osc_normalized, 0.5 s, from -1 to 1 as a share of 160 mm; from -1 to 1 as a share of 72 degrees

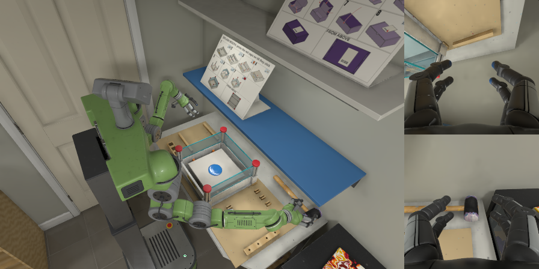R 665 -473 152, 91 -9 -41, -7 -100 5, 76, tips 18 -46 147, 18 46 146, -18 46 147, -18 -46 146. L 541 402 229, 58 -27 -77, 42 91 -1, 74, tips 19 45 147, 18 -45 147, -18 -45 147, -18 45 147. Base. Camera -62 -711 1240, 36 61 -70, 86 -51 0

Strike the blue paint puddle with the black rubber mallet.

[-0.017, -0.028, -0.530, 0.000, 0.000, -0.007, -0.20, 0.000, 0.000, 0.000, 0.000, 0.000, 0.000, 0.000, 0.000, 0.000, 0.000, 0.000, 0.000, 0.002, -0.001, -0.001, 0.000, 0.000, 0.000, -0.18, 0.000, 0.000, 0.000, 0.000, 0.000, 0.000, 0.000, 0.000, 0.000, 0.000, 0.000, 0.000, 0.000, 0.000, 0.000]
